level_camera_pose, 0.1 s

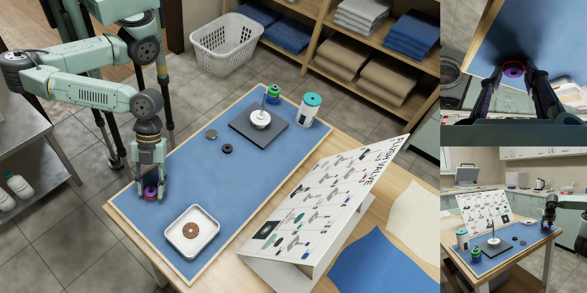R -159 766 420, -1 87 -50, 100 0 -3, 44. Base. Camera 804, 4 80 60, 100 -5 0
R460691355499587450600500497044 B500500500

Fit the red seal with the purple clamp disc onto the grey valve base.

R460690355498587450600500497035
